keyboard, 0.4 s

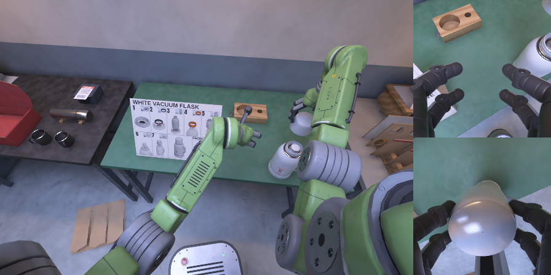R 375 543 457, 0 100 1, 85 0 -53, 59, tips 20 -37 146, 18 38 146, -18 40 146, -18 -39 146. L 144 556 412, 41 73 55, 80 0 -60, 46, tips 18 31 147, 18 -31 147, -18 -31 147, -18 31 147. Base. Camera 847, 0 82 57, 100 0 0

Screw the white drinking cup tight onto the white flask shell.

R> x15 thumb -1 0 1 ring 0 0 1 L> x1 B -50 18 0.1
